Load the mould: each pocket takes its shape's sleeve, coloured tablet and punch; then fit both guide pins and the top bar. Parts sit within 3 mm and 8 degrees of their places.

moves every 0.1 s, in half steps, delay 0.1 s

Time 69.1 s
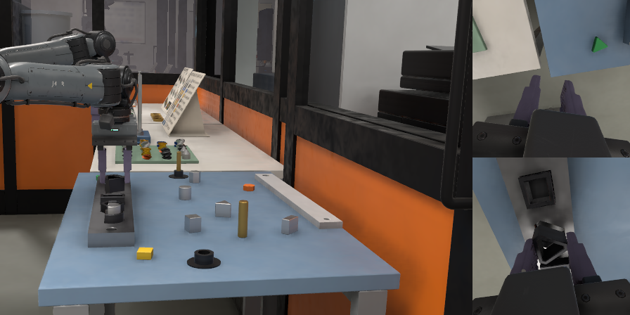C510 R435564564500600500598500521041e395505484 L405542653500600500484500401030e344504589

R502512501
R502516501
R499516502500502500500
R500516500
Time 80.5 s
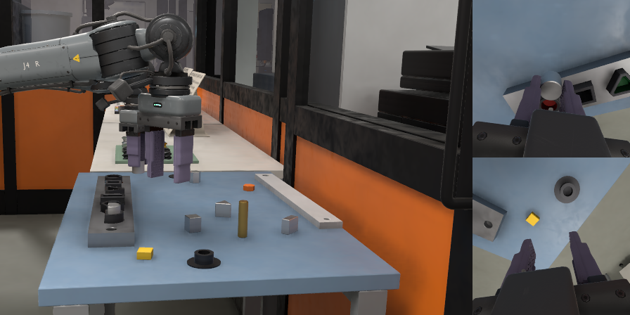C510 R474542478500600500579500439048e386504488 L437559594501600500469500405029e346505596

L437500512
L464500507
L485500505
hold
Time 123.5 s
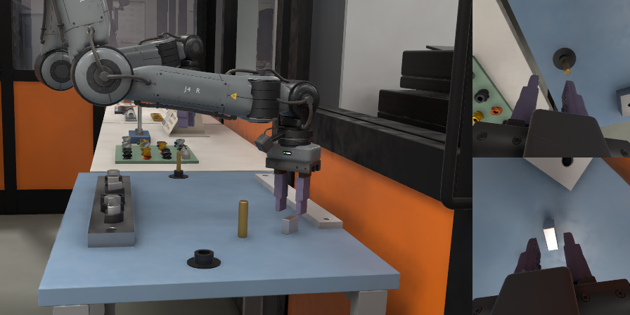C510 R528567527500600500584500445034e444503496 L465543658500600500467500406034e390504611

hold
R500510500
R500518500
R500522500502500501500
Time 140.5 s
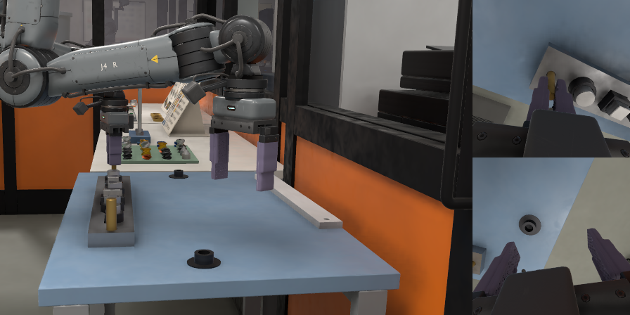C510 R503542474500600500568500426094e416504491 L424562610500600500545500411019e341480601

hold
hold
hold
hold
R496504502500508500500 L500474500
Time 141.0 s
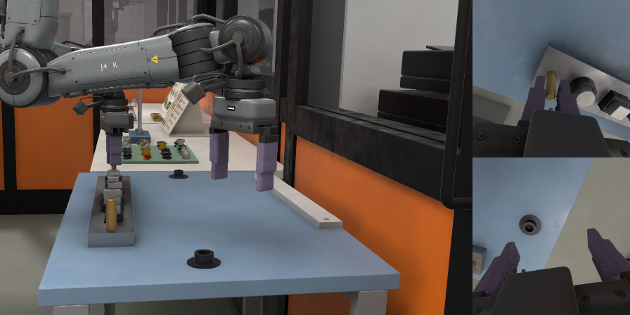C510 R503542474500600500568500426094e416504491 L424562610500600500545500411019e341480601

R493514503500520500500 L504448501500498500500
R487536508500536500500 L525450502500492500500
R482552510500552500500 L550464500500482500540
R478538507500564500500 L579470497499472502540
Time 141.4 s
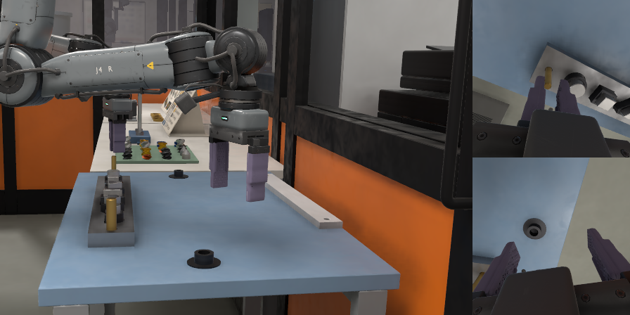C510 R501550475500600500545500411094e412504490 L430552610500600501551500414019e347484629

R475516510500572500500 L600470496499464502540
R473504511500578500500 L613468495498462499540
R472500510500578500500 L611470494498462499534
R469500511500576500500 L611482494499460502500
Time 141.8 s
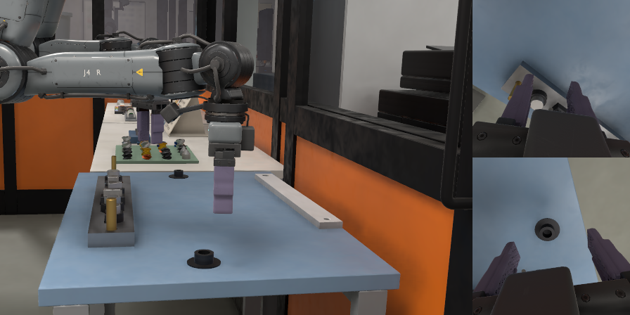C510 R494552478500600500489500401094e406502486 L453546609500600500573500432062e372495638

R472500513500578500500 L615494496500458500500
R473500511500578500500 L615500496498458499500
R472494510500576500500 L615500496498460499500
R473468511501574498500 L615500496500460500500
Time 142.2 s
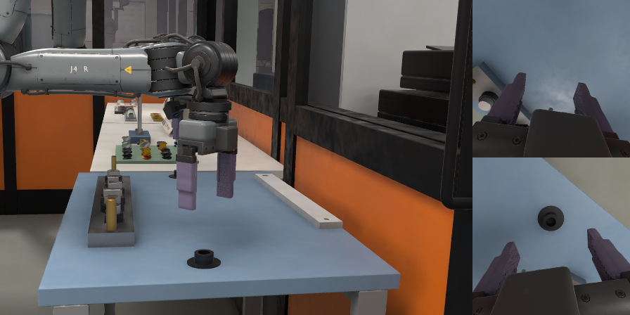C510 R488551480500600499435499424094e400500480 L478545608500600500591500459067e397502631

R473444511501574498500 L615498496501460498500
R473454511502574501500 L615498496501460498500
R472478510502576501500 L615500496500460500500
R472494513502578501500 L614500498500460500500
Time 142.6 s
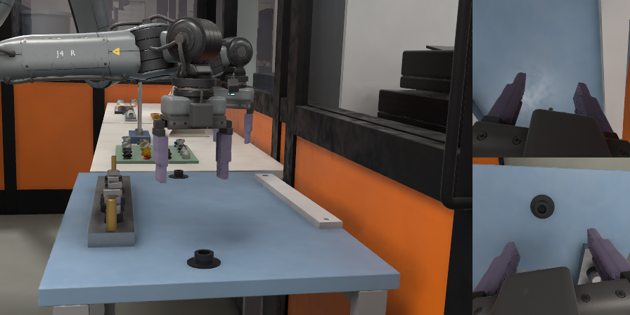C510 R482542483500600500404500473094e397497469 L504545607499600500599501489067e421501623

R472498513502576501500 L611498499501460498500
R475500510500570500500e493486467 L604498499501462498500
R477500509500562500500 L592500498501468498500
R484500506500544500500 L566500498501478498500
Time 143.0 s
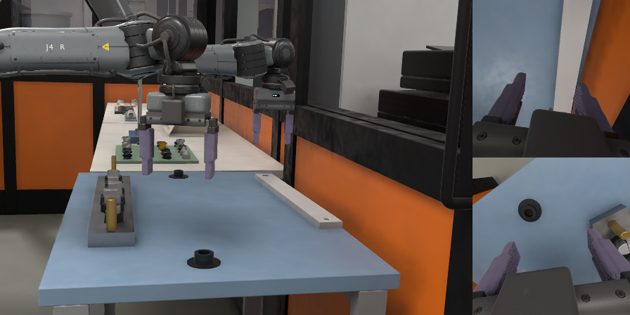C510 R477542485500600500404500526094e395494462 L527545606499600500598501518067e443493612

R489500505500528500500 L538500501501486498500
L515502503
R499500502502502501500 L504502501499498497500
R500500500
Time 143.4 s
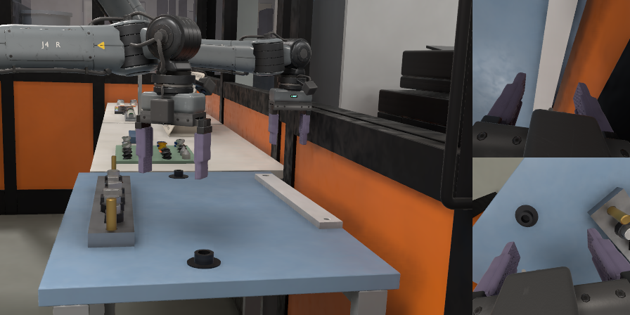C510 R475542486500600500408500539094e395493461 L533545606500600500597500524067e448490609

hold
hold
Le493506503
Le487510506
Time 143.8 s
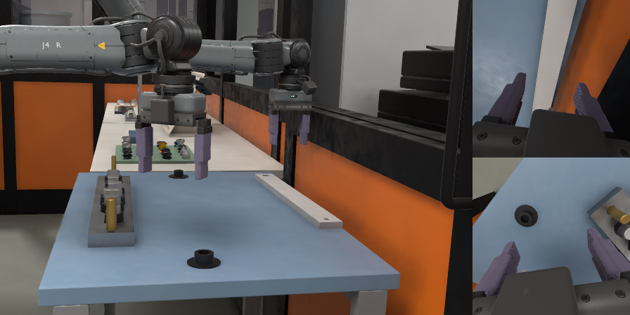C510 R475542486500600500408500538094e394493461 L533545606500600500597500524067e447491609

Le484510506
hold
Le487508501
hold
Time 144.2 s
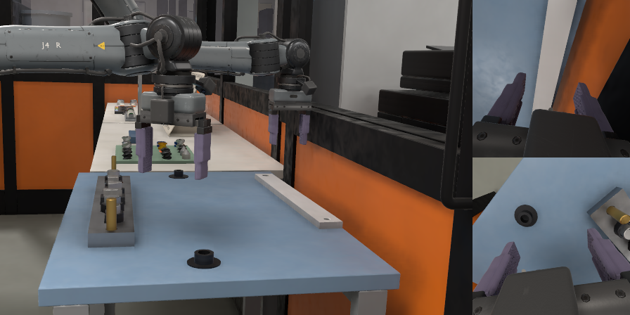C510 R475542486500600500408500538094e394493461 L533545606500600500597500524067e444493610

Le487506501
hold
hold
L503510488
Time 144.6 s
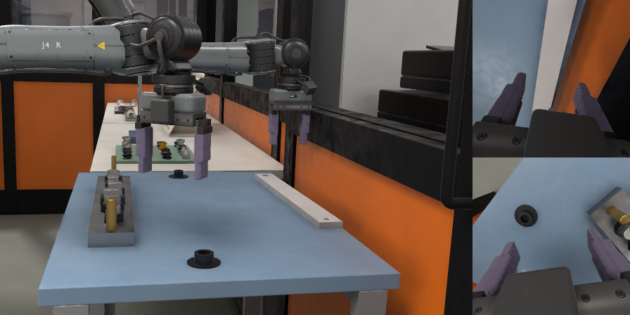C510 R475542486500600500408500538094e394493461 L533545606500600500597500524067e443494610

L506522473
L511544457e509496487
R500500500 L514566449
L509584461500500500500
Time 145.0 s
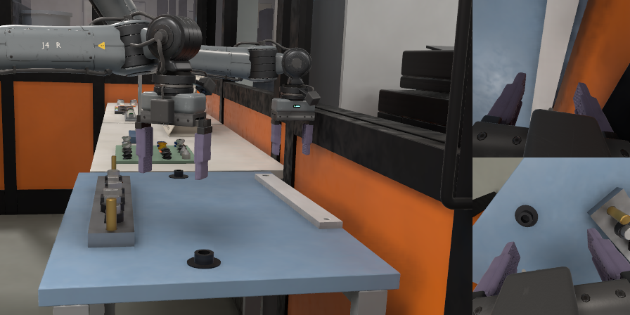C510 R475542486500600500408500538094e395493461 L535555598500600500597500524067e445492607

L506590480
L502574494
L500550500
L500540500
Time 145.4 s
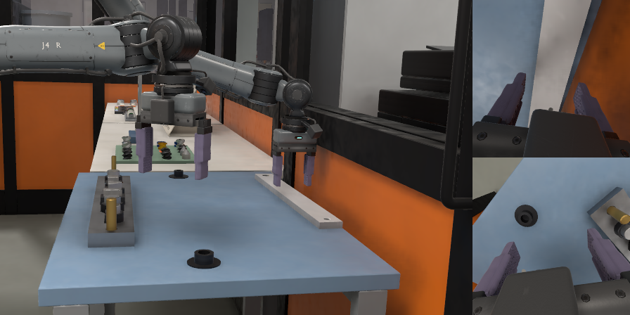C510 R475542486500600500408500538094e395493461 L535571595500600500597500524067e449489605

L500536500501500498472
L499526502
L501514503
hold
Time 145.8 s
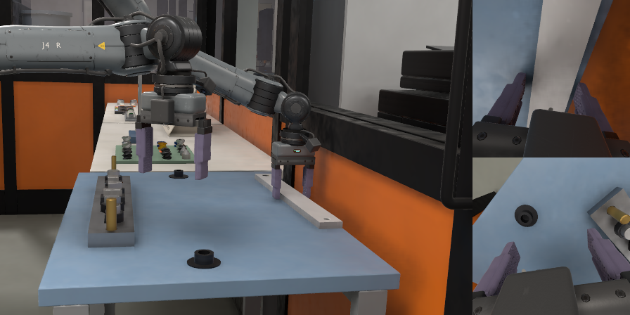C510 R475542486500600500408500538094e395493461 L535577596500600501597500525067e452487605

hold
hold
L498502499
hold
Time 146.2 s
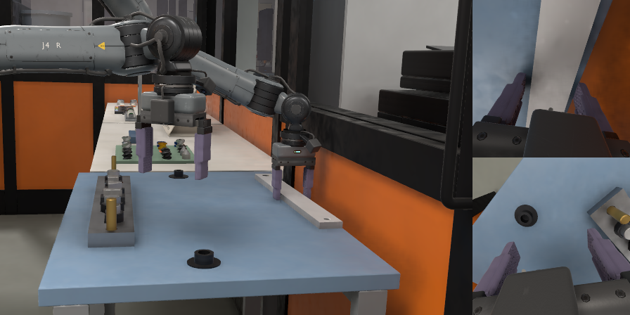C510 R475542486500600500408500538094e394493461 L535577595500600501597500524056e452487605

hold
hold
L500490500
L500480500
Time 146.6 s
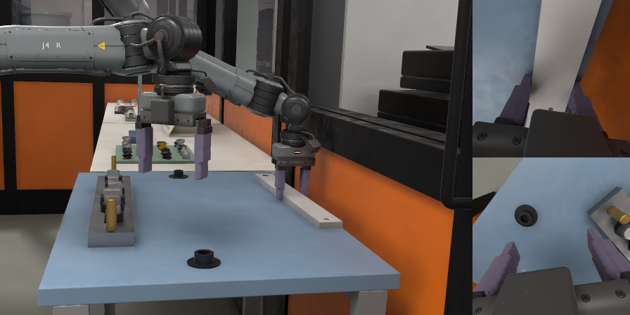C510 R475542486500600500408500538094e395493461 L535577595500600501597500525050e451488605

L498458499
L495440497498500499500
L474426488
L452426478
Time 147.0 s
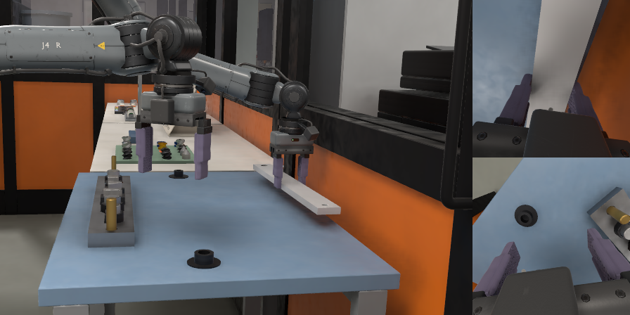C510 R475542486500600500408500538094e395493461 L532565594500600500597500524050e443493605

L433440471
L423454468499504502500
L423466468499516502500
L427476469500528500500
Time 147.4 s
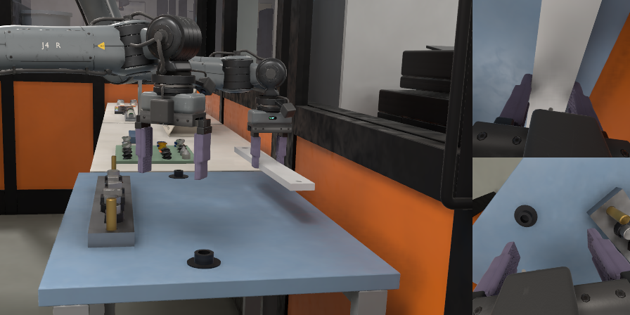C510 R475542486500600500408500538094e395493461 L515555588500600500598500519050e427501606

L433484471500540500500
L440488475500548500500
L448490478500550500500
L453492481500550500500
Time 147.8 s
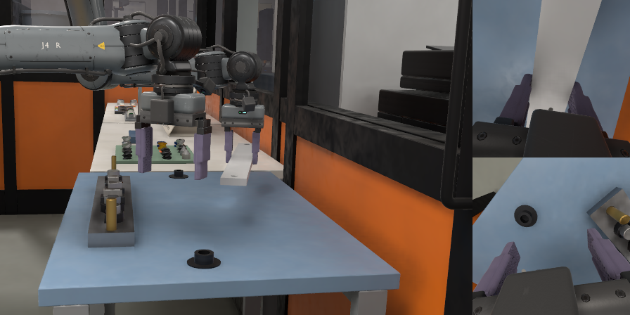C510 R475542486500600500408500538094e395493461 L502553582500600500599500483050e414504607

L454494482500552500500
L457494481500550500500
L459494483500550500500
L460496484499550502500e469500489
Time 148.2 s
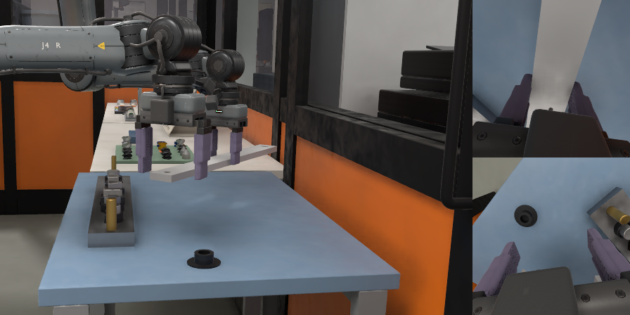C510 R475542486500600500408500538094e395493461 L491553578501600500583499445050e406505607

L460496484501550503500e470500487
L460494484500550500500e471500493
L462494485500550500500e470500495
L464496486500550500500e471500493
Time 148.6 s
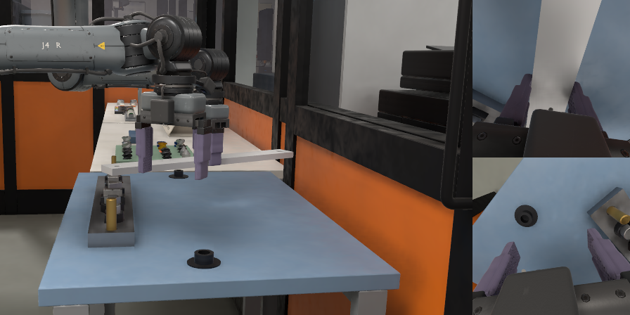C510 R475542486500600500408500538094e395493461 L482553575500600500554500416050e399505606

L464496486500550500500e473498494
L462494485500550500500e473498494
L462496485499552502500e474498492
L465496484499552502500e476498494
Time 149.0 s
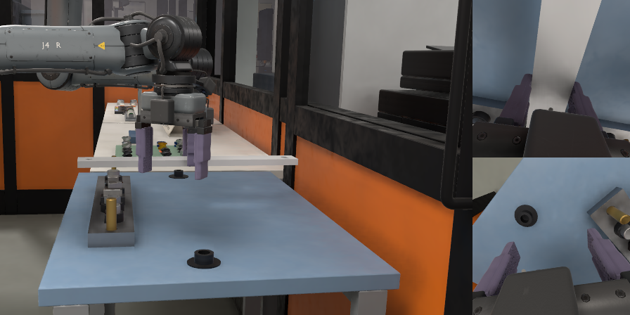C510 R475542486500600500408500538094e395493461 L474553571500600500514500401050e393504605

L463494483500550500500e476496494
L462494485501550498500e477496495
L462496485500550500500
L462496485499550502500
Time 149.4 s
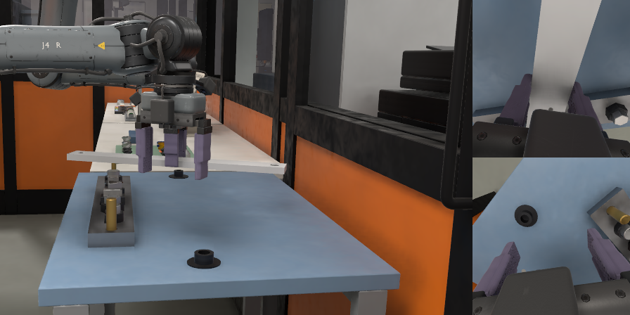C510 R475542486500600500408500538094e394493461 L465553568501600500473500404050e387503605

L460494484502550501500
L460494484502550501500
L459496483500550500500
L457496481500550500500
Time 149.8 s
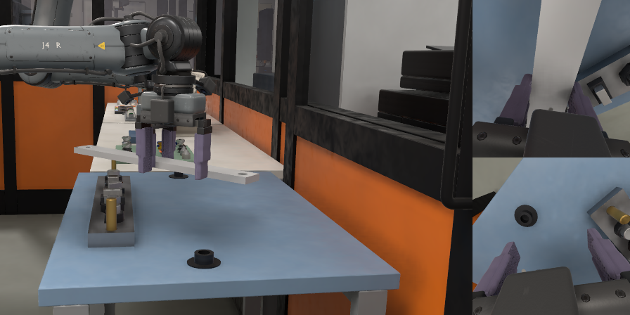C510 R475542486500600500408500538094e394493461 L456553564500600500436500423050e382502605

L454496482500550500500
L453494481499550502500
L451494480500548500500
L449496479500546500500e481496507
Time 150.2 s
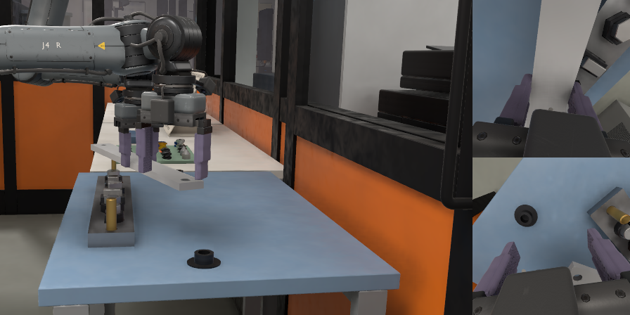C510 R475542486500600500408500538094e394493461 L446553560500600500411500454050e377501607

L453498481500540500500e486496507
L459500483500530500500e490498508
L470500487500518500500e493500507
L483498493499510502500e496500502
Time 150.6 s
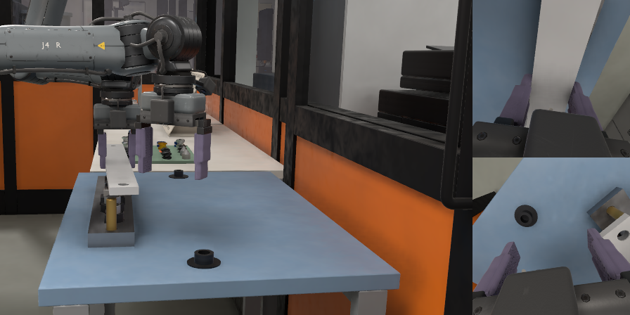C510 R475542486500600500408500538094e395493461 L436554556500600500403500478050e375501610

L492498497e497498498
Le501500496
hold
hold
L501496498500502500500
